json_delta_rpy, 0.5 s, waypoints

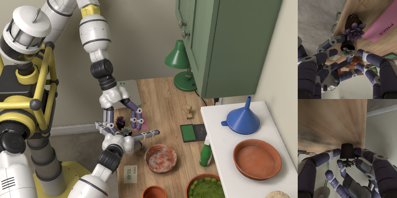R 549 -161 55, 20 86 -47, -97 23 0, 44, tips 29 -35 229, 29 35 237, -29 160 210, -29 -160 210. L 556 -179 94, 34 -52 -78, 84 55 0, 72, tips 29 49 235, 29 -49 235, -29 -49 235, -29 48 235. Camera 633 -1352 1559, 2 69 -73, 100 -4 -1

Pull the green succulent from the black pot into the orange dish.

{"right": {"position": {"x": 0.0, "y": 0.2, "z": -0.5}, "grip": 0.14, "thumb": {"thumb_x": 0.0, "thumb_y": 7.5, "thumb_z": -2.4}, "index": {"index_x": 0.0, "index_y": -10.9, "index_z": -2.8}, "middle": {"middle_x": 0.0, "middle_y": 0.1, "middle_z": -0.1}, "ring": {"ring_x": 0.0, "ring_y": -0.2, "ring_z": -0.1}}, "left": {"position": {"x": 0.0, "y": 0.7, "z": 0.0}, "rotation": {"roll": 0.0, "pitch": 0.0, "yaw": 0.1}, "grip": 0.23, "thumb": {"thumb_x": 0.0, "thumb_y": -13.2, "thumb_z": 0.0}, "index": {"index_x": 0.0, "index_y": 12.0, "index_z": 0.0}, "middle": {"middle_x": 0.0, "middle_y": 12.0, "middle_z": 0.0}, "ring": {"ring_x": 0.0, "ring_y": -13.0, "ring_z": 0.0}}}
